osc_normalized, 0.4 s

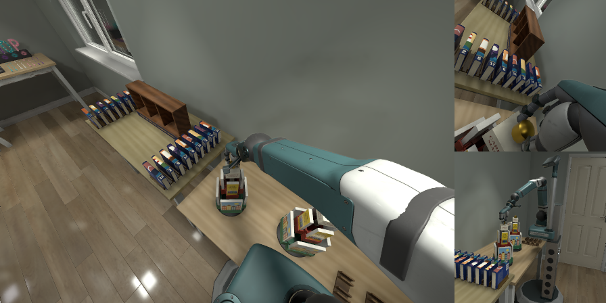R 291 412 382, 0 0 -100, 52 86 0, 4, tips 3 33 124, 28 60 126, 6 45 69. Base. Head 37 50. Camera 1 219 874, 51 39 -77, 60 -80 0

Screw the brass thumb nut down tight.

[0.000, 0.000, 0.000, 0.000, 0.000, 0.000, 0.94, -0.045, -0.043, -0.001, 0.030, 0.047, 0.010, 0.000, 0.000, 0.000, 0.000, 0.000, 0.000, 0.000, 0.000]
